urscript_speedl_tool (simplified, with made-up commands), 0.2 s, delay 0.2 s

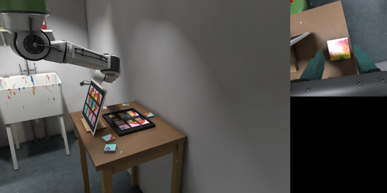R -380 482 1215, -33 93 -17, -44 0 90, 64. Base. Camera 525, 0 32 95, 100 -1 0

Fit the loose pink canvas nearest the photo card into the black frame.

speedl(in_tool([-0.012, 0.002, 0.025, 0.00, 0.00, 0.00]), a=5)
rq_move(81)
set_base([0.000, 0.000, 0.00])
